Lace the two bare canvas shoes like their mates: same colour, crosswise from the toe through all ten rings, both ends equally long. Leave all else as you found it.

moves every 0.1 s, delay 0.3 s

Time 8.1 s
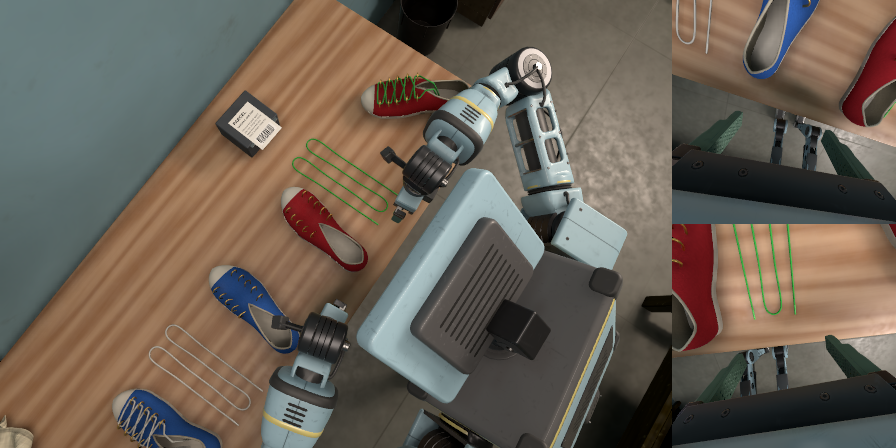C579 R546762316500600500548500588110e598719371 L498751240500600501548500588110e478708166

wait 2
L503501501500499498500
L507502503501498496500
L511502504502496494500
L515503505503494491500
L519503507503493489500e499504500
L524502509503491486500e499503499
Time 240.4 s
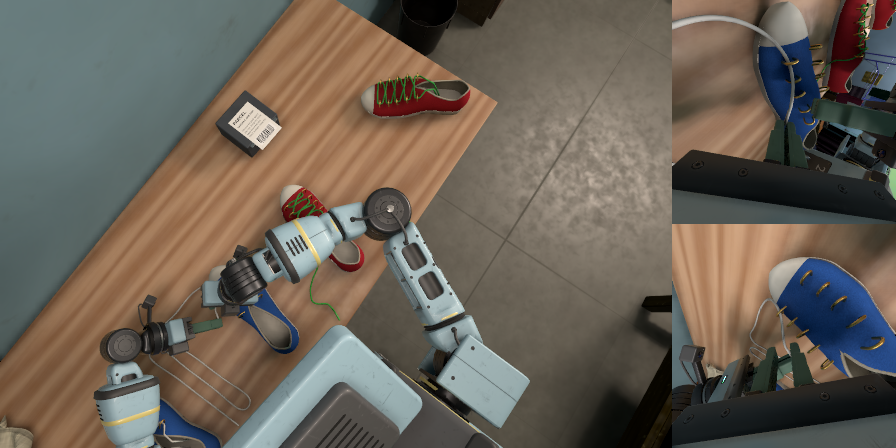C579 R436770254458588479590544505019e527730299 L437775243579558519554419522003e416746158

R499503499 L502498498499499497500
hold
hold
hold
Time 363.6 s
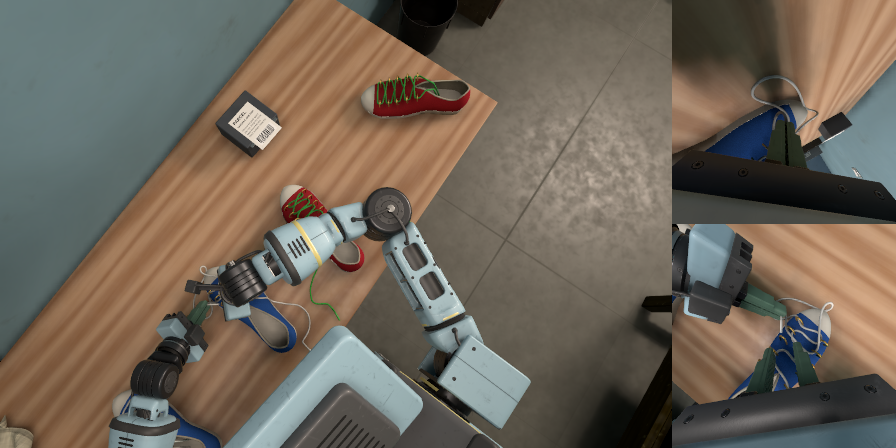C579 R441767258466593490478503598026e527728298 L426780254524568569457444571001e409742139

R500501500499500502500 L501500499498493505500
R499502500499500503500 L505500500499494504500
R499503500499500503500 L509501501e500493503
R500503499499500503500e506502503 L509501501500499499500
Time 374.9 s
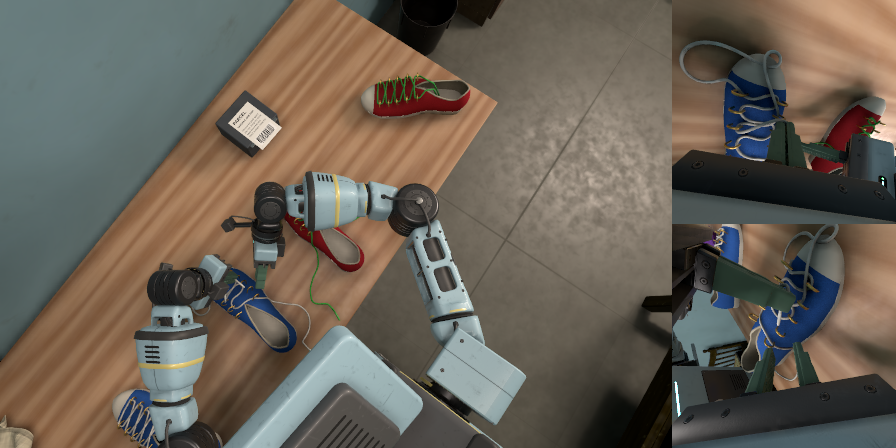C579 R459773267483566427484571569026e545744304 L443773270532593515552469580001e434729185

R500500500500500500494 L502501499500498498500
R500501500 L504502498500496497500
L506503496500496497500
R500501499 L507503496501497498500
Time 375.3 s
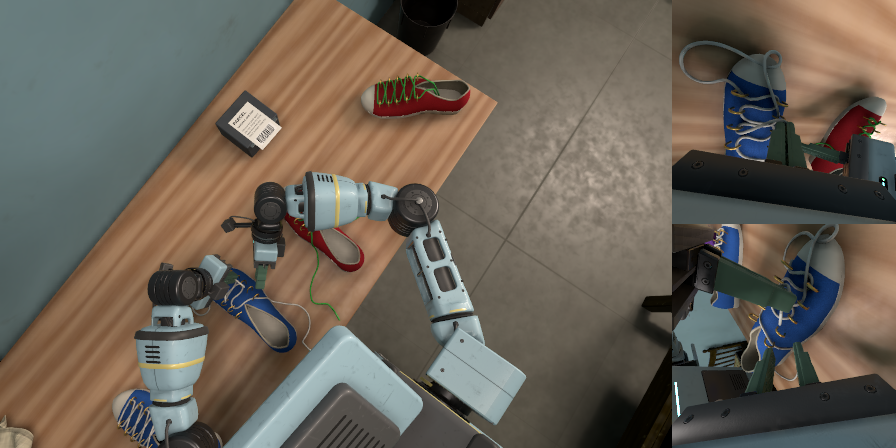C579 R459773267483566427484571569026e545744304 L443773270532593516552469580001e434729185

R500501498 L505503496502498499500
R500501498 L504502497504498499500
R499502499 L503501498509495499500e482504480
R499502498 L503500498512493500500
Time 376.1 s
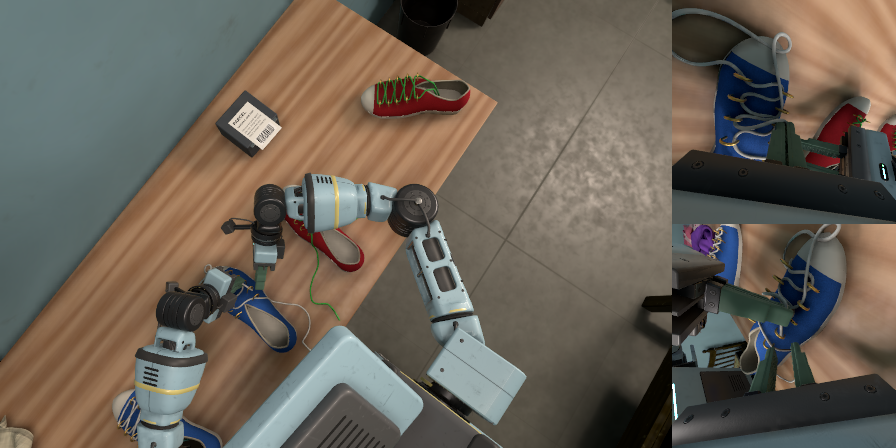C579 R459774266483566427484571569020e544744304 L447775267533588534539454580001e423733173

L503500498512494499500e490505481
R500501499 L502500499510495500500
L501499499507496500500
L501499499504498500500
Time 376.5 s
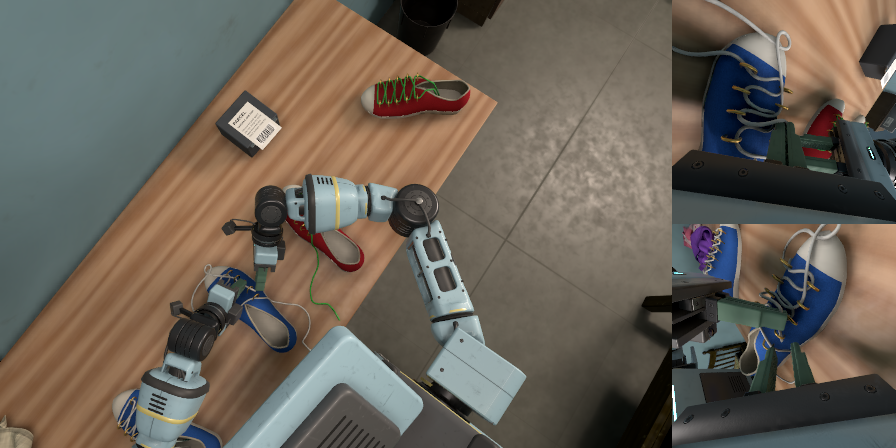C579 R459774265482566427484571569020e545745304 L449774266528578556529437572001e416737161

hold
hold
hold
R499501498499498500489
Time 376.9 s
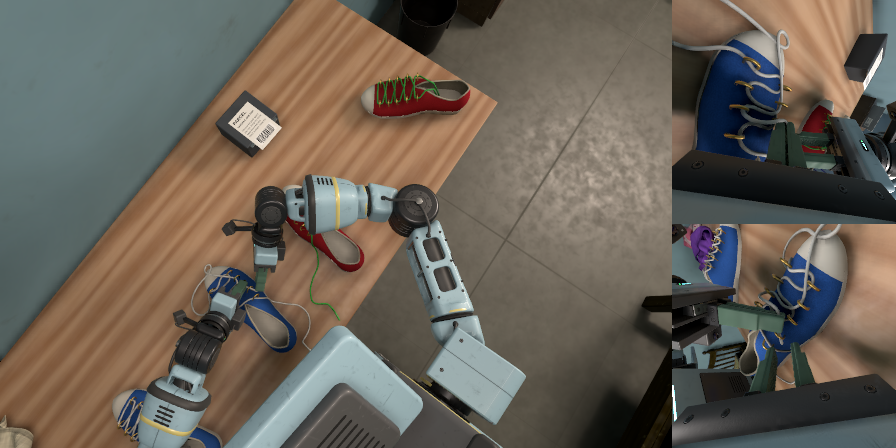C579 R459775265482566427484571569020e545745304 L449774266525572565526431567001e414738156

R499502497498497499500
R499503497497496498500
R499504497497496498500
R499504495498497499500
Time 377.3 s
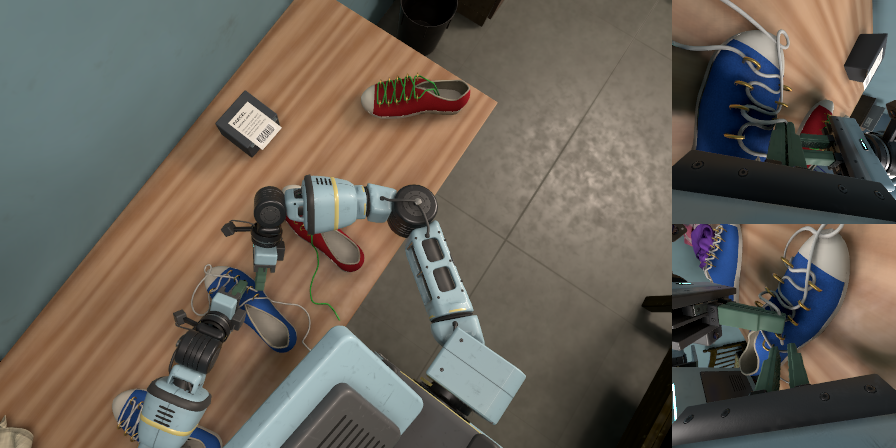C579 R459775265484566426483572568009e544745304 L449774266525572564526431568001e414738156

R500504495
R500504496500499500500
R500503497
R499501498
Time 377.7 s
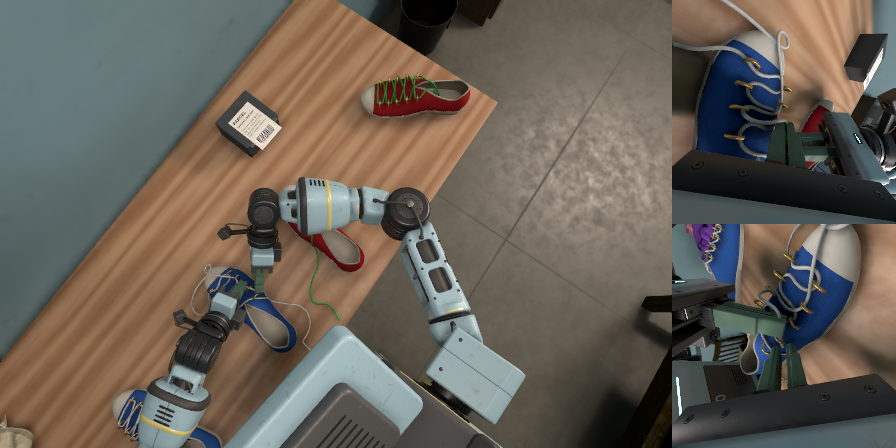C579 R458776263489563423481574564009e541747303 L449774266525572564526431568001e414738156

hold
hold
R500500500500500500491
hold
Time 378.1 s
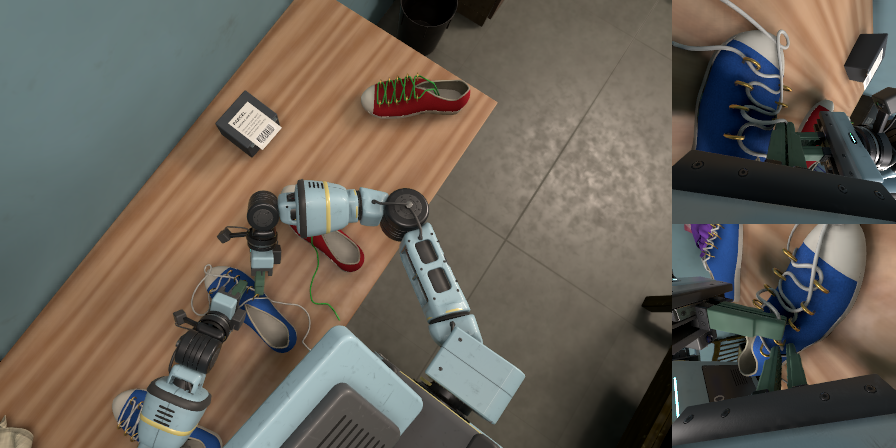C579 R458777262490563423481574564009e540747303 L449774266525572564526431568001e414738156

hold
hold
hold
hold
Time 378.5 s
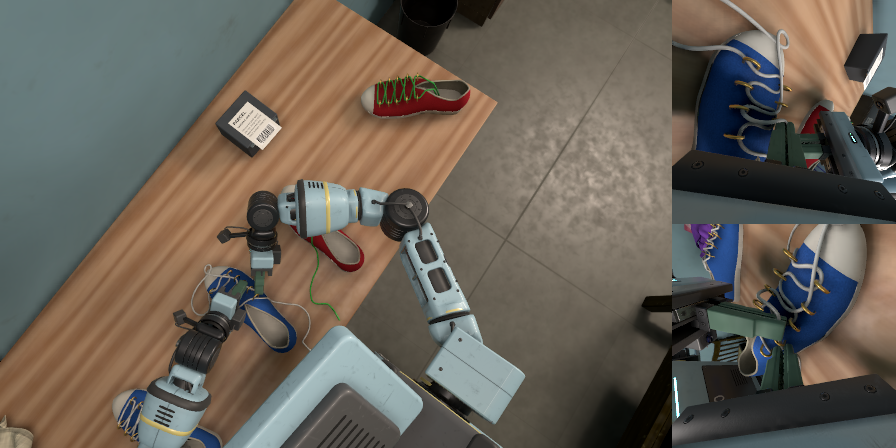C579 R458777262490563423481574564003e540747302 L449774266525572564526431568001e414738156

L500500500500500500510
L500500500500500500507
hold
hold
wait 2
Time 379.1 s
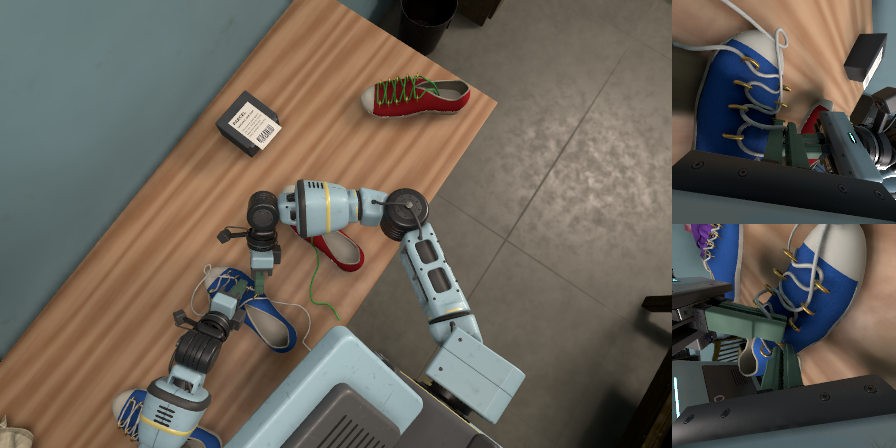C579 R458777262490563423481574564003e540747302 L449774266525572564526431567006e414738156

L499498498
L497493493
L494490488498502499500
L491489484494506497500
L489489481490509495521
L488490479489510494500
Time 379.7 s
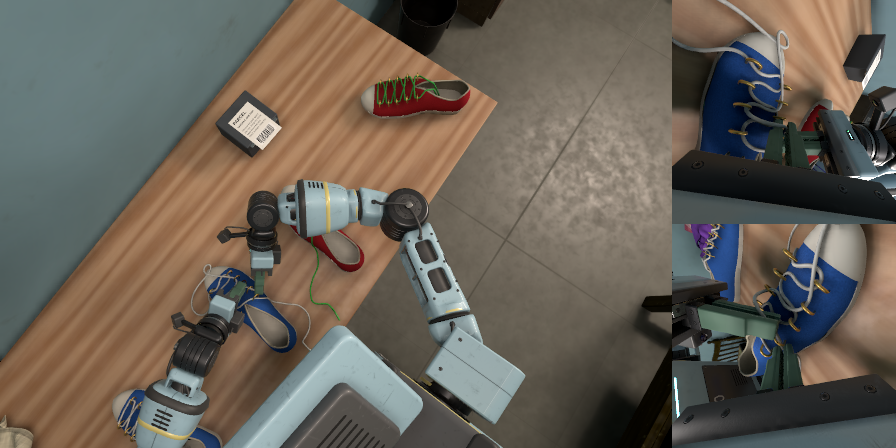C579 R458777262490563423481574564003e540747302 L449773265525572564526431568006e413737155

L488496480489510494500
L490505482491510495500
L494512487493508496500
L498515494495504498500
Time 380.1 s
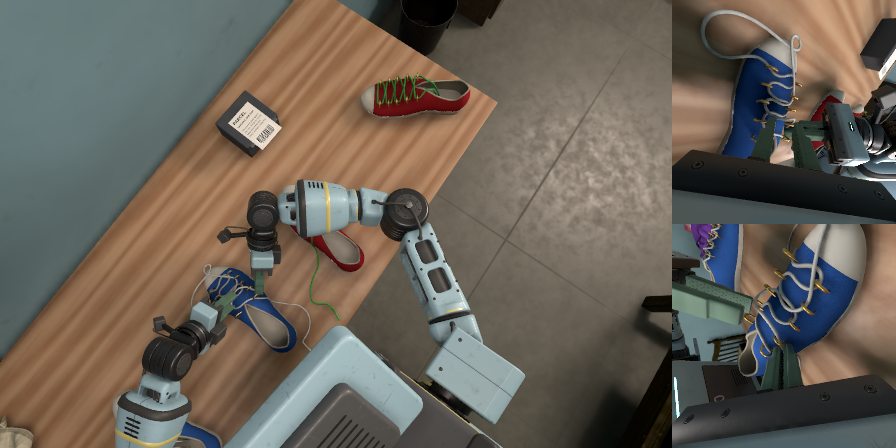C579 R458777262490563423481574564003e540747302 L443768255538578549531439573027e412735152

L502514500497502500500e502502504
L504511502
L504506503500500500500
hold
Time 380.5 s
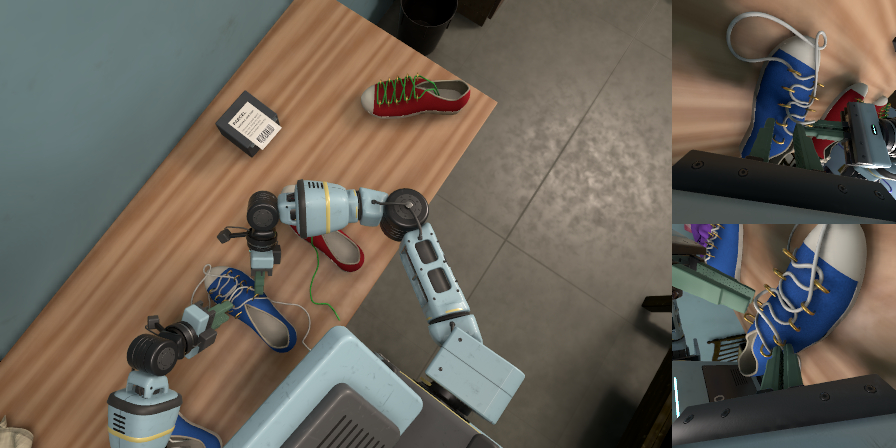C579 R458777262490563423481574564003e540747302 L441773251546580537535445575027e412738153

hold
L500500500500500500473
hold
hold
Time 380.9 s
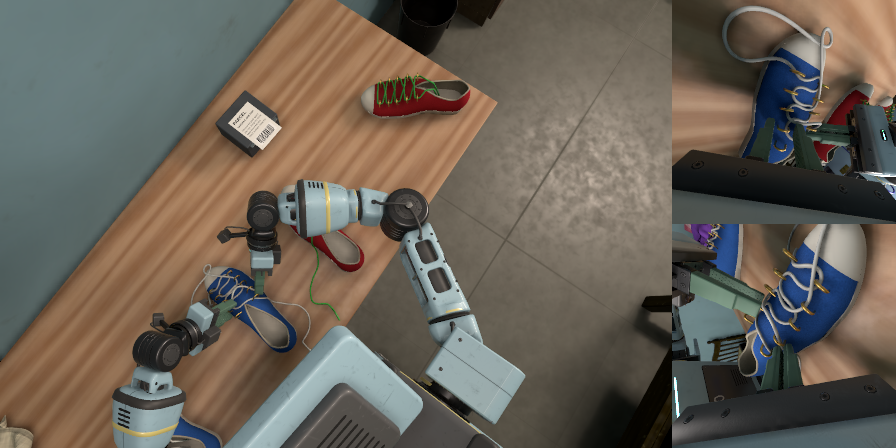C579 R458777262490563423481574564003e540747302 L442775251546581537536445575027e413738154

hold
hold
R503501500501499498500
R506502500503498495500
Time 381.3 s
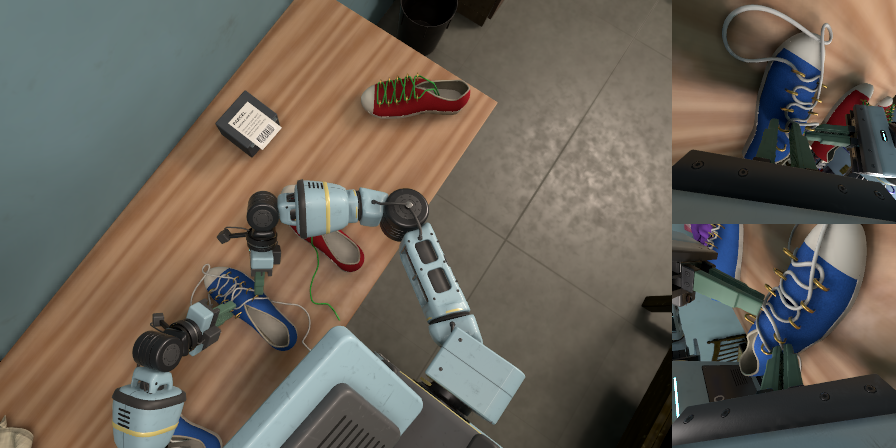C579 R458777262490563423481574564003e540747302 L442775251546580537536445575017e413738154

R509502498504497492500
R512501497504497491500
R517496496500502492500e509493504
R521493495495508493500e523498507
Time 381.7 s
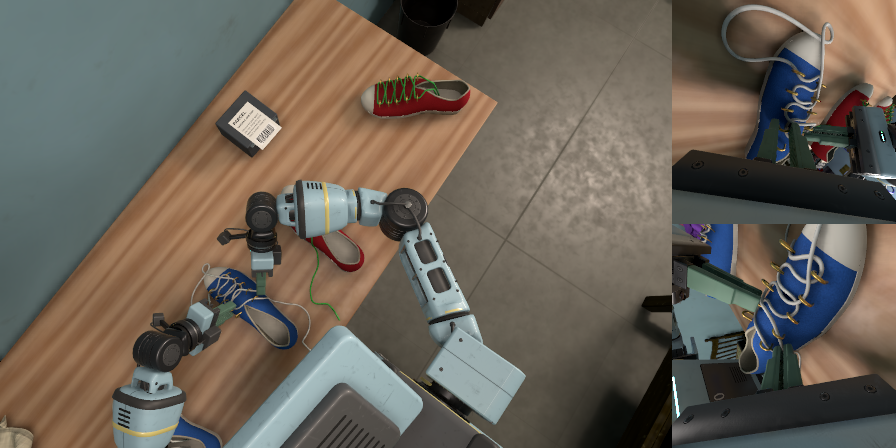C579 R460778262494566425483574566002e540747302 L443775252547580537536445575015e413738154

R523493491491512493500e531502508 L500499500
R523496488491513493500
R520497488492511494500
R516498490493509495500
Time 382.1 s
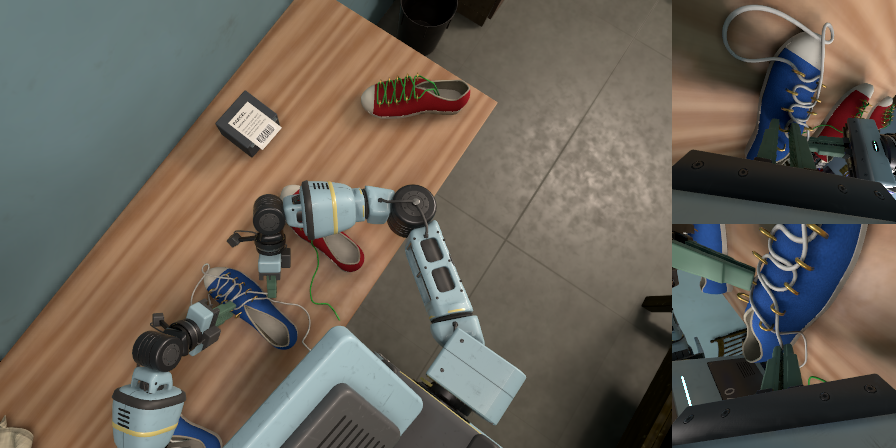C579 R468776259497564423497577564002e544745304 L442775251547580537536445575015e413738154

R511499493496506497500
R507499496498503498500 L500500500500500500512
hold
R501500500
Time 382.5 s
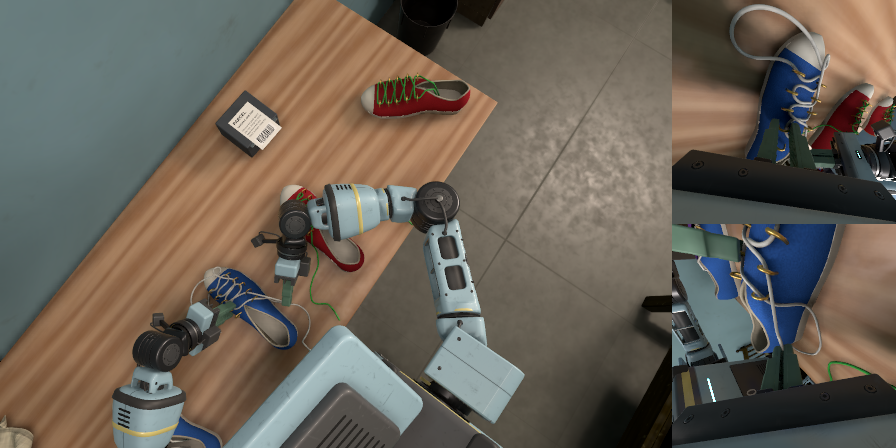C579 R476775254490556418514583555002e557746306 L442775251546581537536445576015e413738154

L500500500
L499499499
L497494497
L497487496500499500493
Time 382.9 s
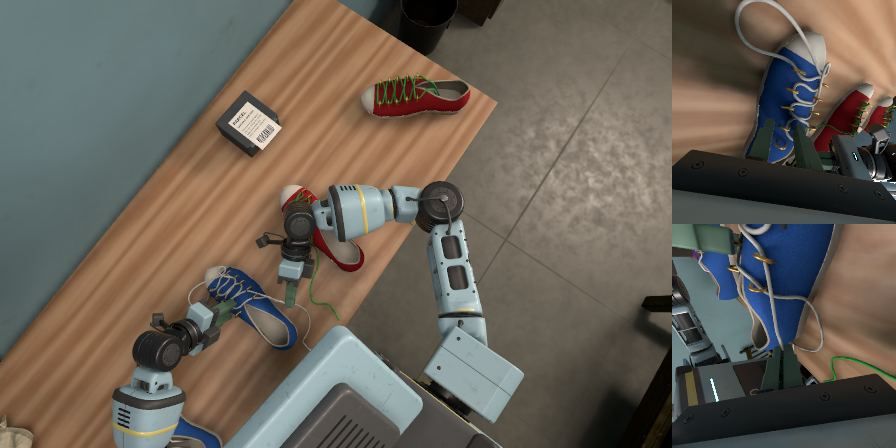C579 R477775253489555417515583553002e559746306 L442775251546581537536445576027e413738154

L506477499501496503500
L518470503502494505500
R500500500500501500500 L530473507503491507500e501473503
R500500500 L536483509504489509500
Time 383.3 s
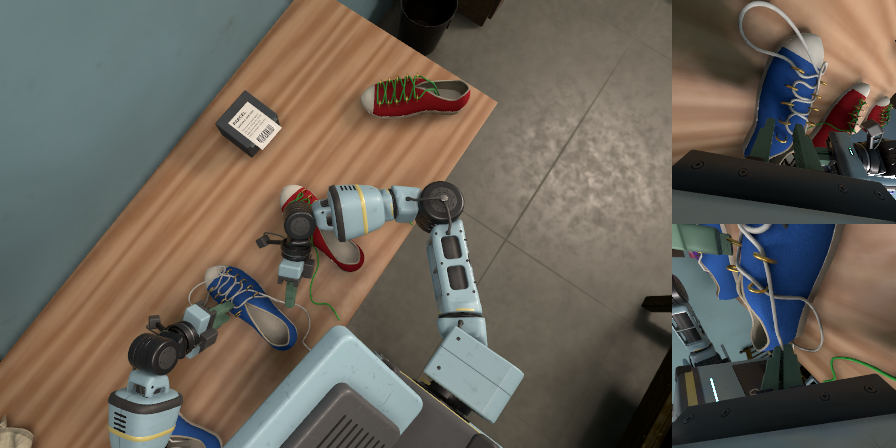C579 R478775253489555417515583553002e560746306 L442772250546581537535445576026e412737153

L538498509504489510500
L536511508504490509500
L528518507503491506497
L520519505502494504500
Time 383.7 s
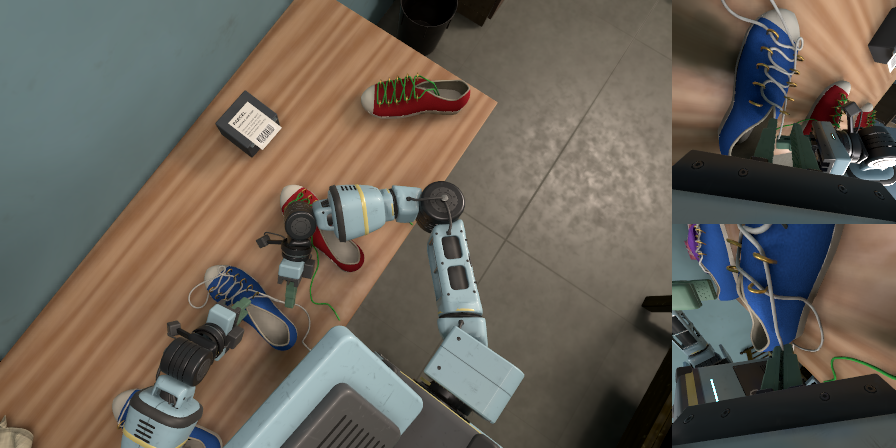C579 R478775253488555417516583553002e560746306 L455762253529583547531445578020e413726154

L512516505501497502500
L505510504
L501505502
hold
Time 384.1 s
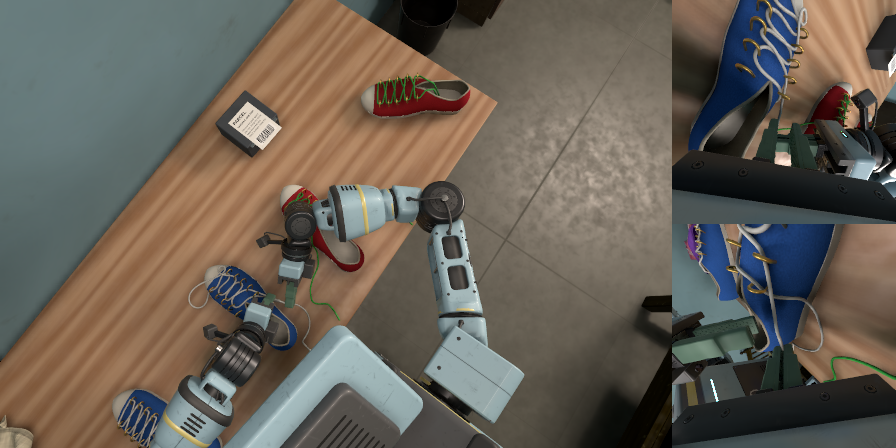C579 R477775253488555417516583553002e560746306 L466769256515583553527445579017e416723161

hold
hold
L499504501500499500497
L499508502500498500500
L500510502e501501502
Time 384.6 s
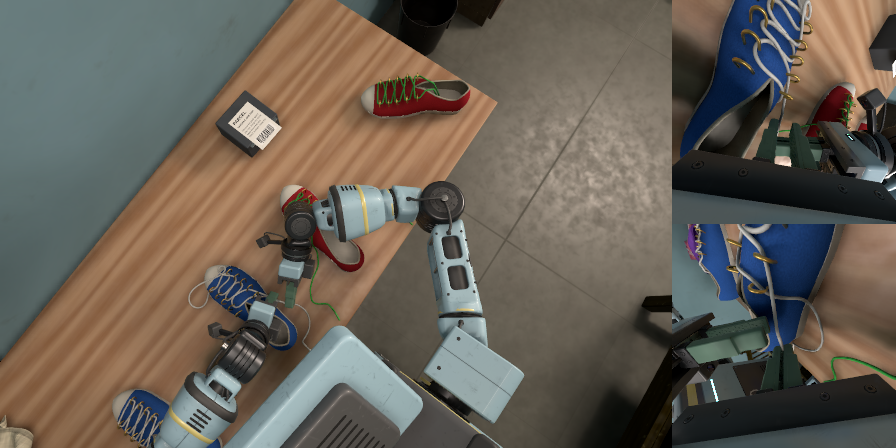C579 R477775253488555417516583553002e560746306 L467771257515583553527445579017e417725163

L500508502500498499500
L500505501
hold
hold
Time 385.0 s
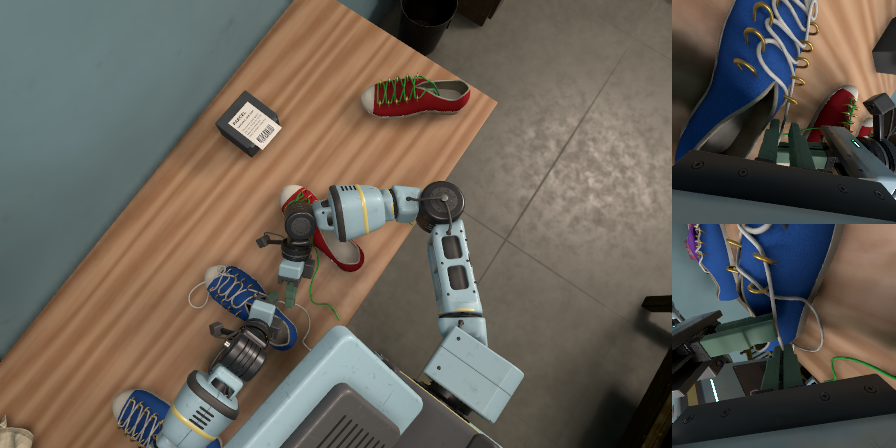C579 R477775253488555417516583553002e560746306 L467775258514583553525445580014e417726163

L500501500499500500486
hold
hold
hold
hold
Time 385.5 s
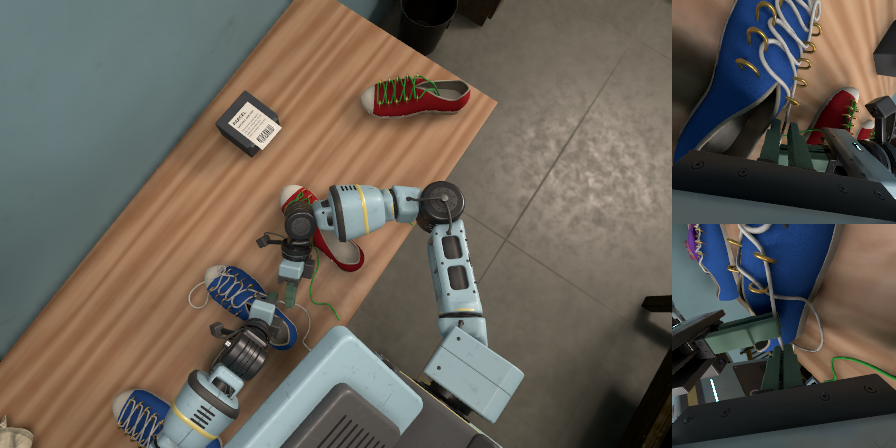C579 R477775253488555417516583553002e560746306 L467775258514583553524445580004e417726163

hold
R500500500500500500510
R500500500500500500508
R500500501
R501496506
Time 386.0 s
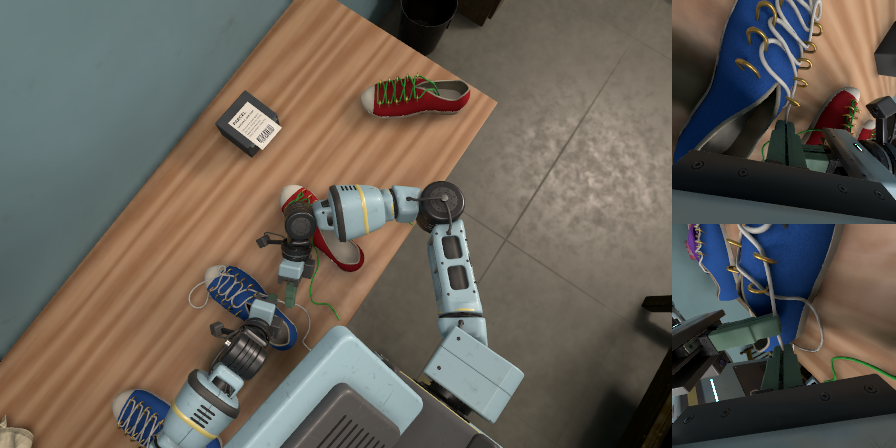C579 R477775253488555417516583553004e560746306 L467775258514584553524445580001e417726164

R501492512500499501500
R496493514501497504500 L497494502501499499500
R490496514503495508500 L493487504502498498500
R485498512505492512500 L484479506503495495500
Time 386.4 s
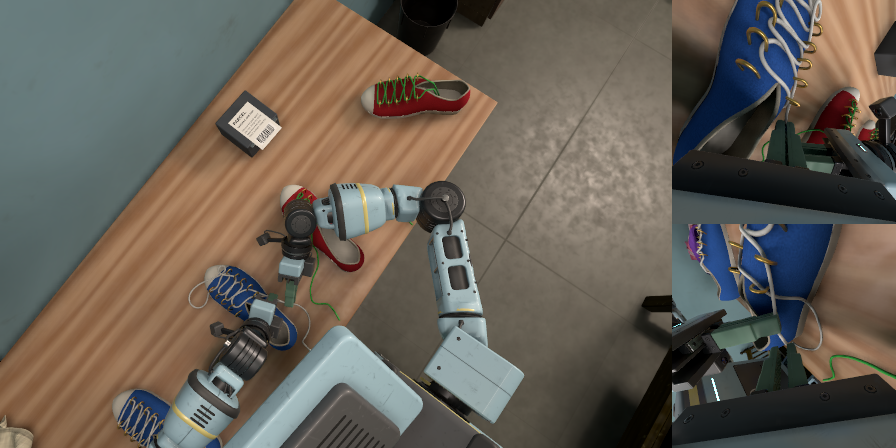C579 R478774255488555417515583553010e560746306 L467775258514584553524445580001e417726164

R482500509506491514500 L477474505504492492500
R480502508506491515500e483499498 L475480500504492491500
R481502508506491515500 L478491495504493492500
R481501509506491514500 L484498495503494494500
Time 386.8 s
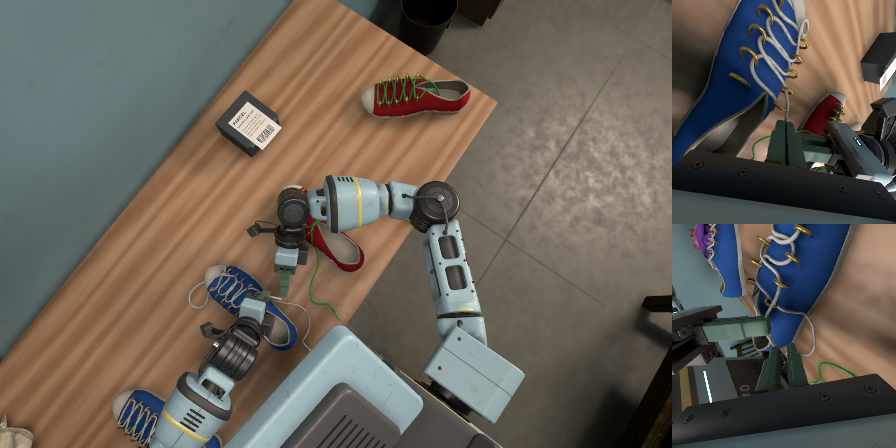C579 R474772261488557419502582557010e556746306 L463770260515582556518442580001e416725162

R481501509506491514500 L491499497502496497500
R481501508506491515500 L496499499
R481502508506491515500
R481502508506491515500
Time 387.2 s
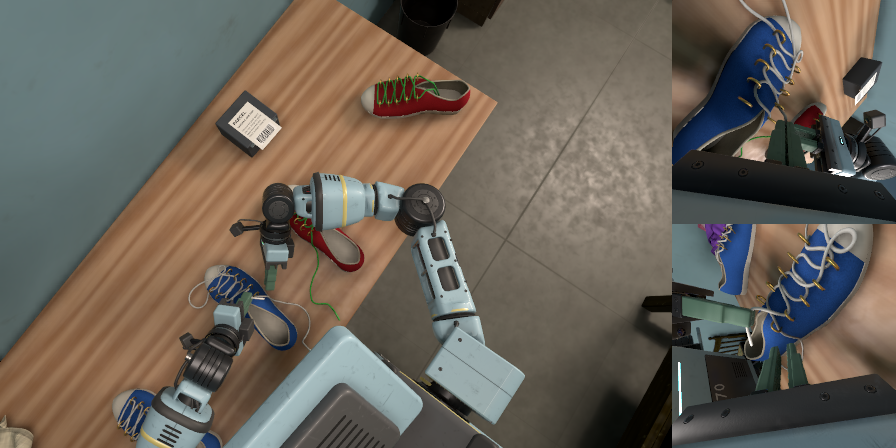C579 R464773265486562422472573563010e549746305 L453764258518576563501436577001e413727154

R482501508505492514500
R485501507505493512500 L500500500500500499500
R487501506504494510500
R490500504503495507500
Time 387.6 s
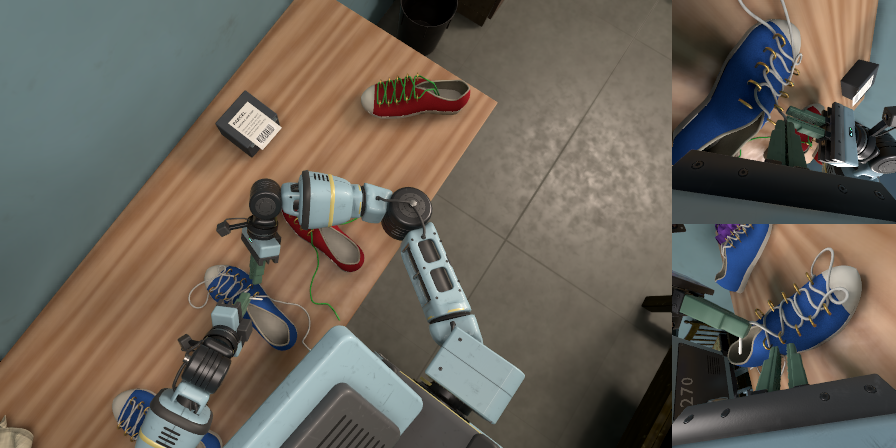C579 R457773268483565425450560563010e542747303 L453764258518576563501436577001e412728153

R494501503502497504500
R498500501501499502500
hold
R500500500
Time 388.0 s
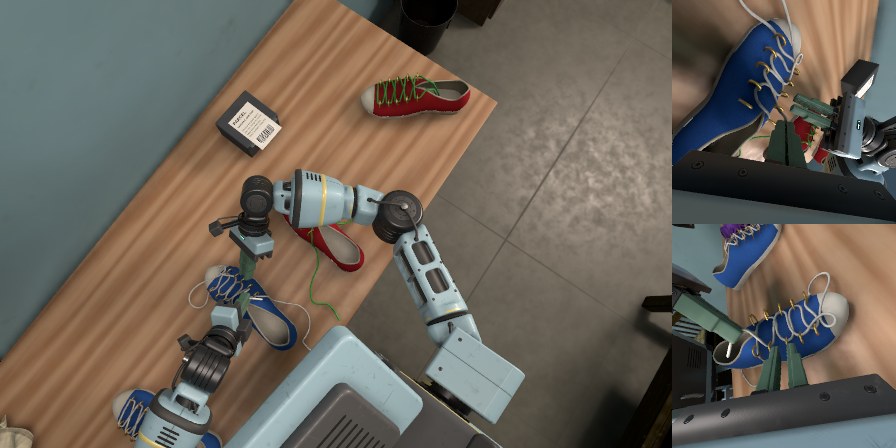C579 R450773271481566427435547560010e537747301 L453764258518575563500436577001e412728153

hold
hold
R498504498e499498500
R497507495500499501500
R497508494
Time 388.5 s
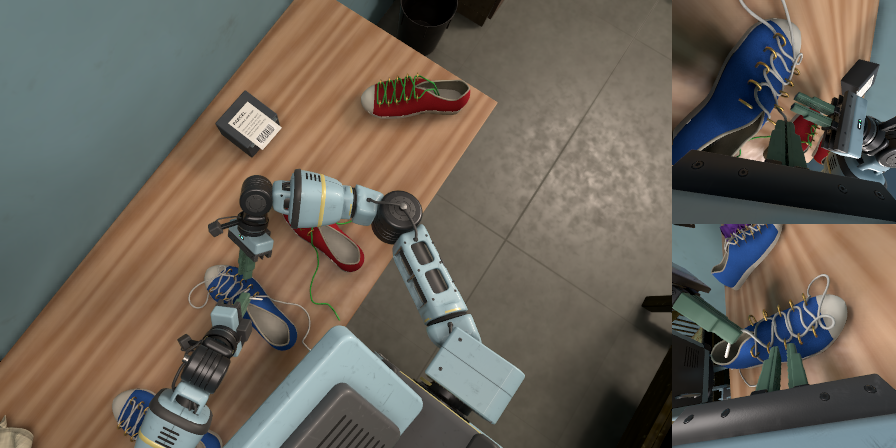C579 R450774271480566428434546560010e536747301 L453764258518575563500436577001e412728153

R498508493
hold
R499501498
R500500500500500500490
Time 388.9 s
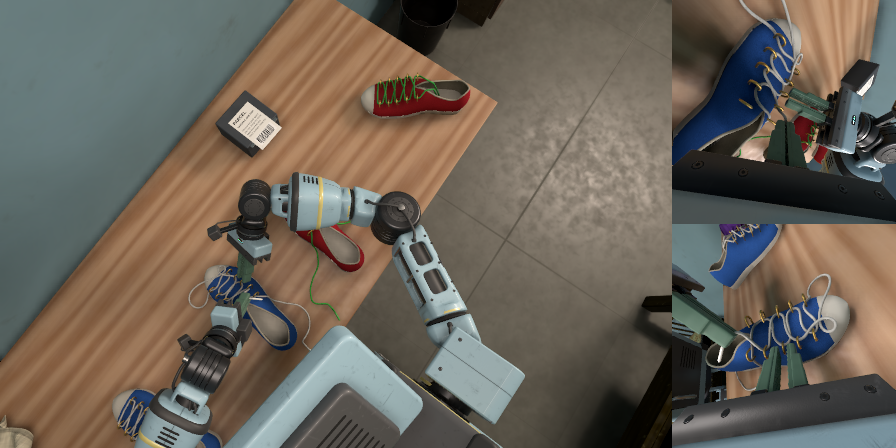C579 R449776270480566428433545559010e536748301 L453764258518575563500436577001e412728153

R500500500
hold
hold
L500500499
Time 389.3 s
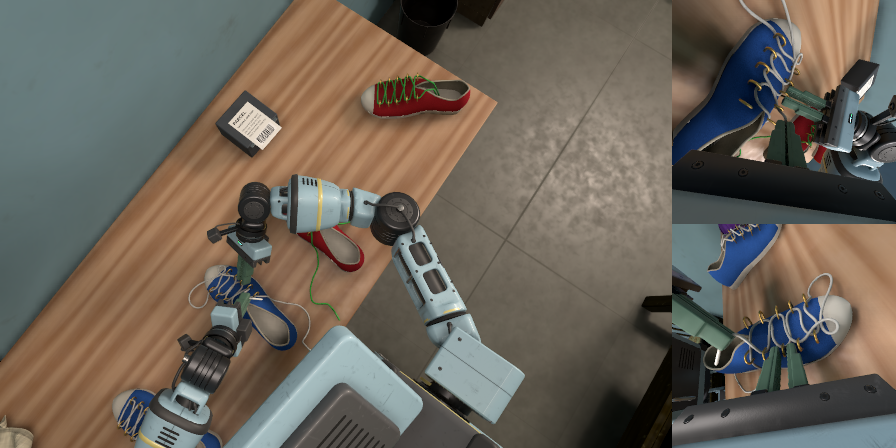C579 R449777268480566428433545559010e535749300 L453764258518575563500436577001e412728153

L497501495500499499500
L492501490501497498500e495500486
L484501481502495496500e491503472
L477502473503493494500e489508460
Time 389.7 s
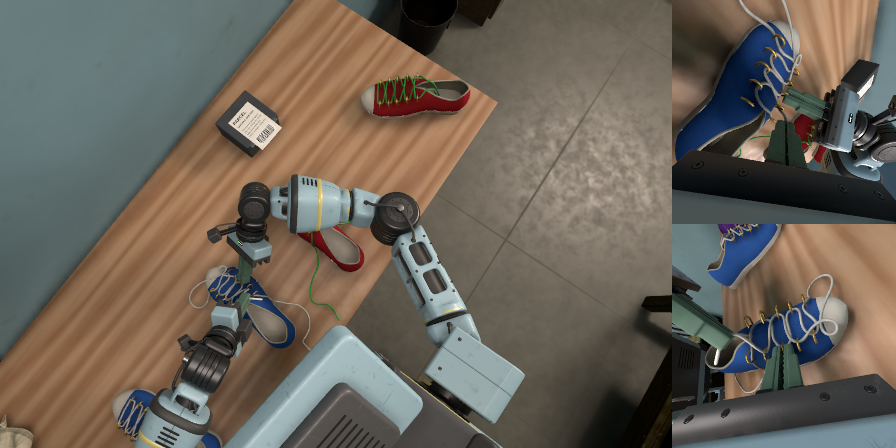C579 R449777269480566428433545559003e535749300 L453764258518575563500436577001e412728153

L474504467503493493500e490511454
L474506465503495494500e493511453
L475508466502496495500e496510455
L477509470502496496500e499509460
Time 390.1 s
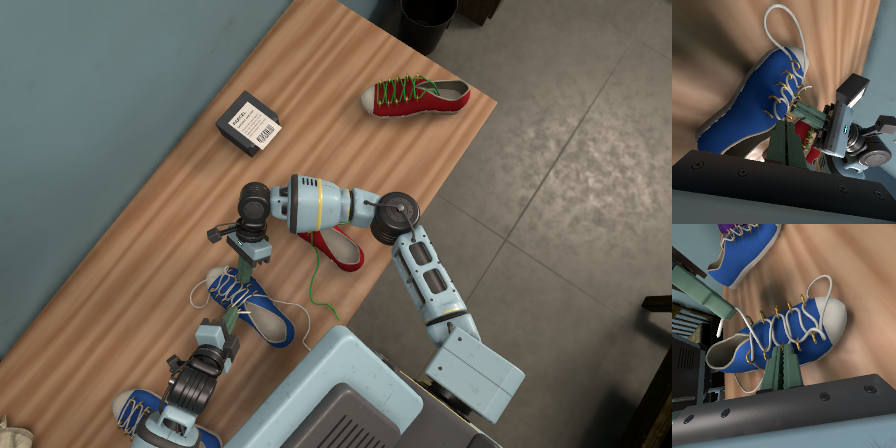C579 R449777268480566428433545560003e535748300 L445765248518572567489434574001e409730141

L485515480502497497500
L493520491501497498500
L498518497
L500512500500499499500
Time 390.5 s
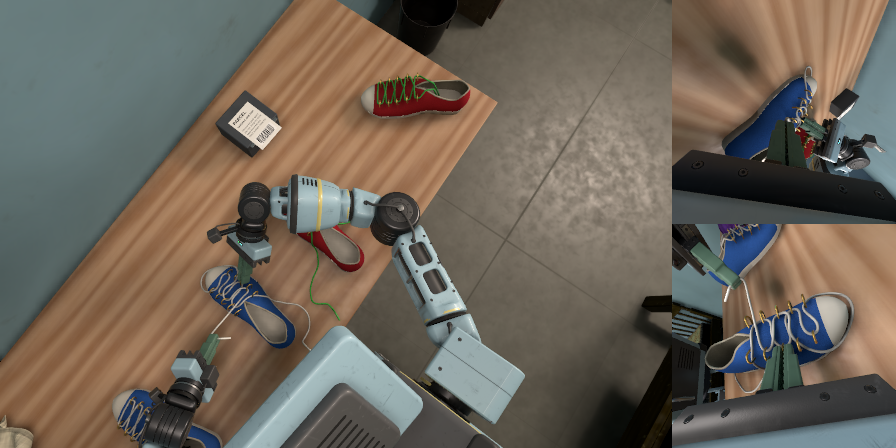C579 R449777268480566428433545559003e535748300 L434769235518568571479432570001e407734122

hold
R500499500500500500510 L500501502500499499500
R500499500500500500509 L500499505501499499500
L500499507501499499500
